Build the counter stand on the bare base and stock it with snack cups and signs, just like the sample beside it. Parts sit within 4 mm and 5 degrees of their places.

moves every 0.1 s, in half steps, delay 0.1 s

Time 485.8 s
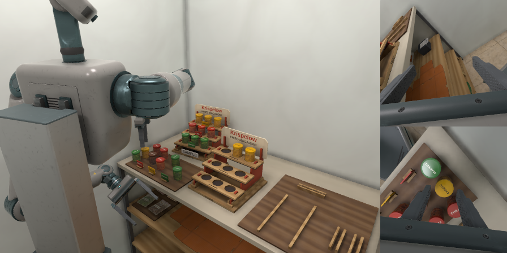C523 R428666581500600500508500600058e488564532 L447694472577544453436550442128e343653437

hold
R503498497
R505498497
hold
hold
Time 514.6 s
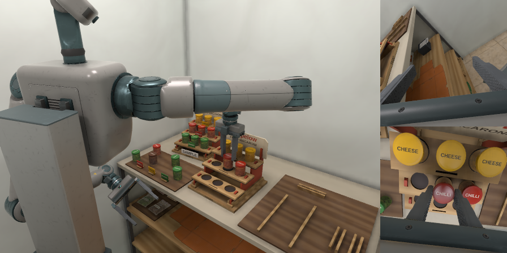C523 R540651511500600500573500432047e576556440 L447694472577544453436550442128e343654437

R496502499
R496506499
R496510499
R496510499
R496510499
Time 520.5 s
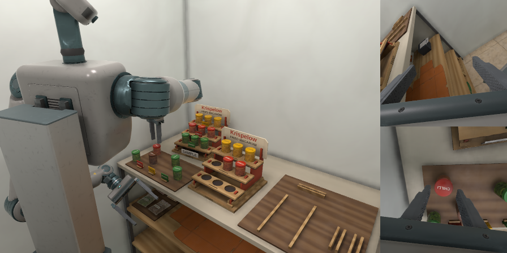C523 R444667591500600500563500422058e496575528 L447694472577544453436550442128e343654437

R501546498
R501540498
R501532498
hold
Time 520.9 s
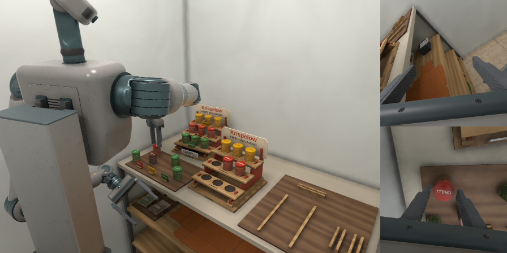C523 R444674591500600500563500422058e494580527 L447694472577544453436550442128e343654437

R501506498
hold
hold
hold
R499498496500500500485
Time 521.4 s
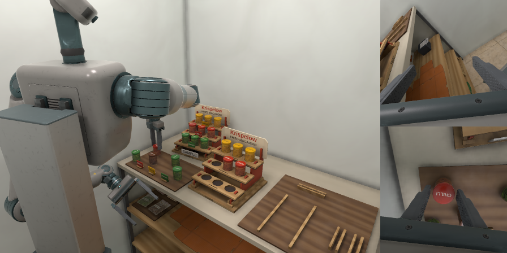C523 R444676591500600500563500422058e494580527 L447694472577544453436550442128e343654437

hold
hold
R501498498
R501490498500500500495
R501474498
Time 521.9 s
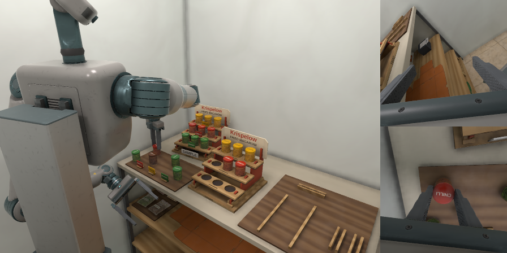C523 R444676591500600500563500422047e494580527 L447694472577544453436550442128e343654437

R505454491500494500500
R512436481500484500500
R526430462500466500500
R539436443500444500500
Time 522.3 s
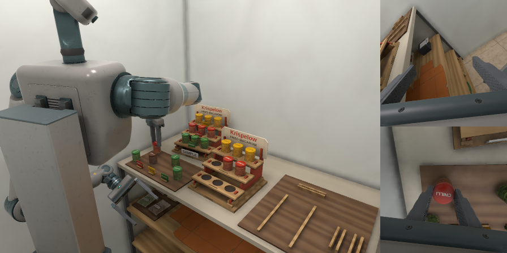C523 R445669589500600500567500426047e500574527 L447694472577544453436550442128e343654437

R552450428500428500500
R558464422498418499500
R561474418498416499500
R562478421498414499500
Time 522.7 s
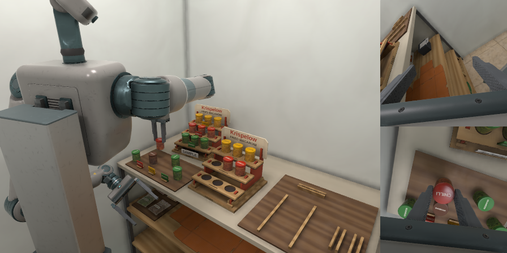C523 R454660578500600501592500460047e516567522 L447694472577544453436550442128e343654437

R564480421498414499500e584470457
R565480424498414499500e576468458
R567480426498416499500
R568482429498416499500
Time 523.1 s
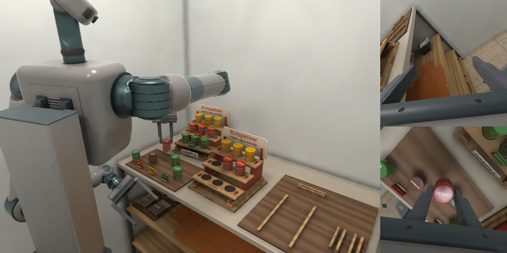C523 R465657564500600501599500510047e531562514 L447694472577544453436550442128e343654437

R569482431498416499500
R571482432498414499500
R573480434498414499500
R574480437498414499500
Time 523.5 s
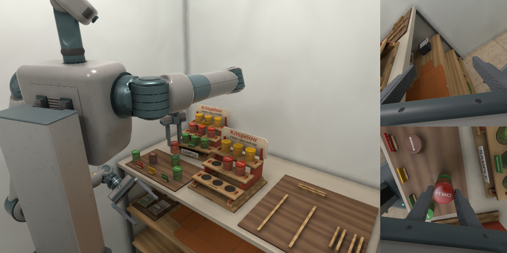C523 R477654553500600501582500558047e543558504 L447694472577544453436550442128e343654437

R573480439498416499500e561472437
R575480441500416500500e561468433
R578480444500414500500
R580480445500414500500
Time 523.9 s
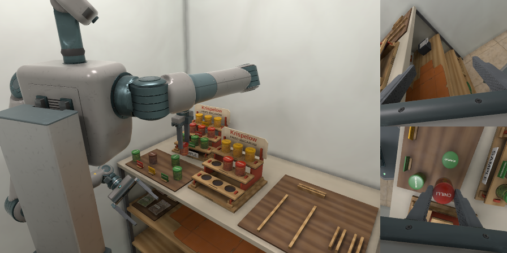C523 R490651542500600501543499590047e554553492 L447694472577544453436550442128e343654437

R582480446498414499500
R581480448499414497500
R582480452499414497500
R584482453499414497500e542480419
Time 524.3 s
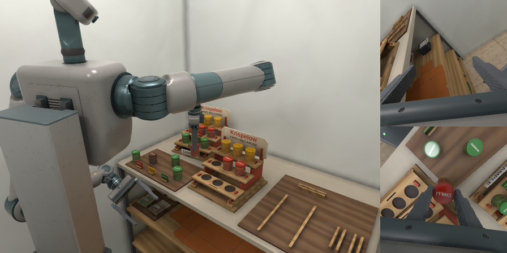C523 R505648533500600501492499600047e564550477 L447694472577544453436550442128e343654437

R584484457498416499500e537482419
R581488460498420499500e535484421
R574498464500428500500e524492434
R561512471501440498500e518502449
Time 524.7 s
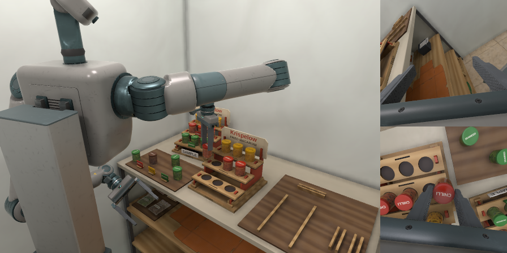C523 R520645526500600500446500584047e570547463 L447694472577544453436550442128e344654437

R544524480501458498500
R524530489501476498500
R509526497500488500500
R501518498
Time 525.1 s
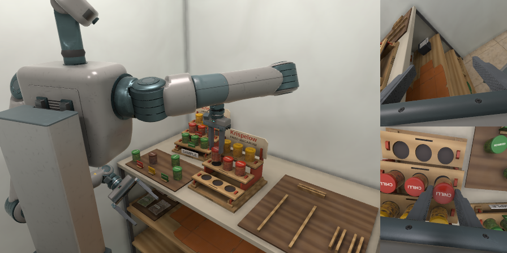C523 R527650523500600500427500569047e572549459 L447694472577544453436550442128e343655437

hold
R497500497501500498500
hold
hold
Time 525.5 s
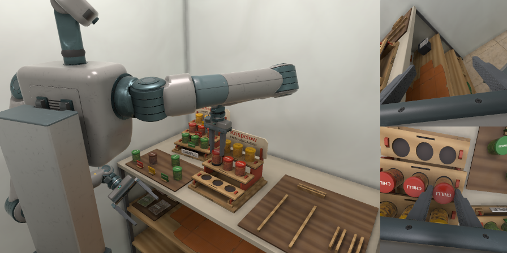C523 R527652523500600500426500568047e572550459 L447694472577544453436550442128e343655437

hold
hold
R496496501
R494496500
hold
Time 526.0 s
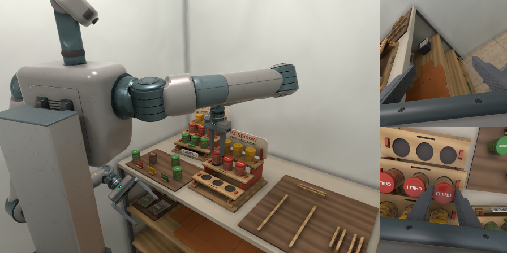C523 R527651523501600500426500568047e572549459 L447694472577544453436550442128e343655437

hold
R496498501
hold
hold
hold
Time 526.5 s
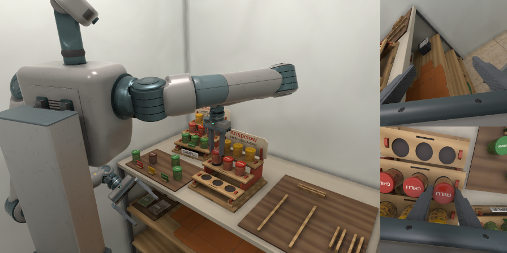C523 R527651523500600500426500568047e571550460 L447694472577544453436550442128e343655437

R498500499
R498502499
R498504499
R498504499
R498506499
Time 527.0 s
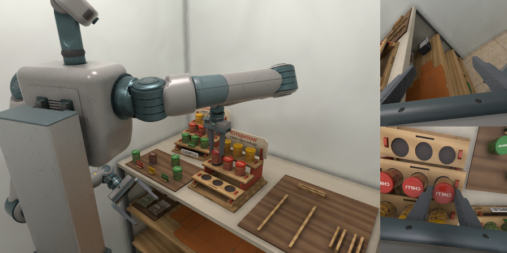C523 R527652523500600500426500568047e571550460 L447694472577544453436550442128e343655437

R498508499
R497510497
R497510497
R497508497
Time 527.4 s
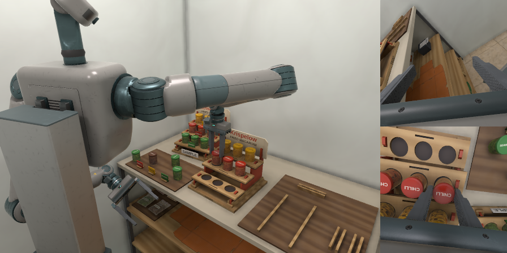C523 R527654523501600500426500568047e571551460 L447694472577544453436550442128e343655437

R498508499
hold
hold
R498498499
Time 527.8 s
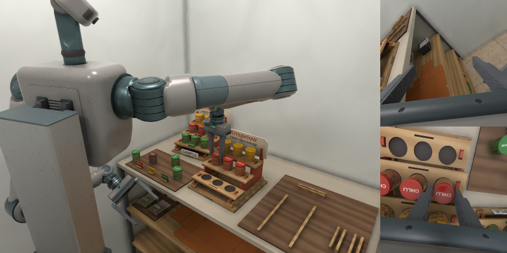C523 R527655523500600500426500568047e571552460 L447694472577544453436550442128e343655437

hold
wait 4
R496496499500500500511
R496494499
R496490499
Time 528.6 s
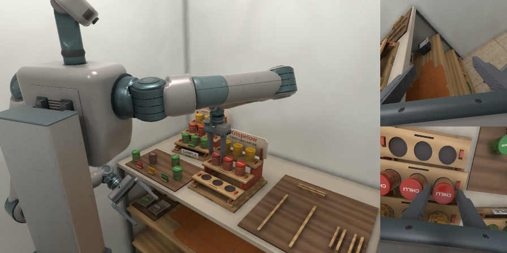C523 R527655523500600500426500568058e571552460 L447694472577544453436550442128e343655437

R498486499
R498474499
R494462498
R478458497
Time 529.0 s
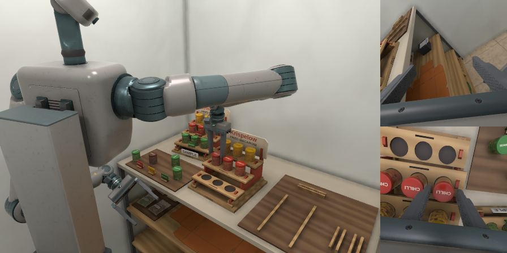C523 R527652523500600500426500568058e571550459 L447694472577544453436550442128e343655437

R454464500500498500500
R418484502500496500500
R388506503498494499500e468502582
R371524504498492499500e456516602
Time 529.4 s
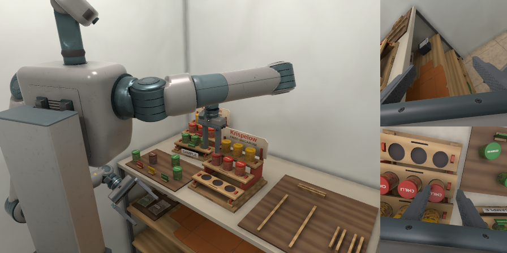C523 R516648523500600500425500566058e569549466 L447694472577544453436550442128e343655437

R365534504500492500500e450520606
R365542502499492502500
R370546502499492502500
R382552501
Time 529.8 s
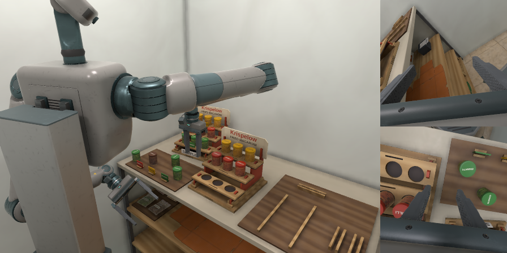C523 R493655525500600499422501563058e559554485 L447694472577544453436550442128e343654437

R399554502502494501500
R429550501
R456542499
R480526498
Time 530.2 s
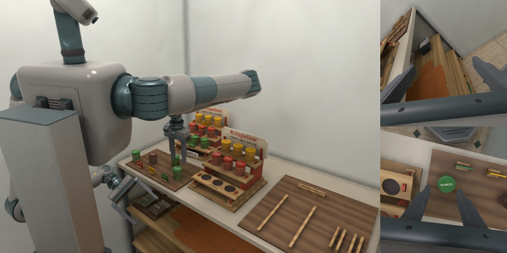C523 R479664525501600500420501561058e550562496 L447694472577544453436550442128e344654437

R492512498
hold
hold
hold
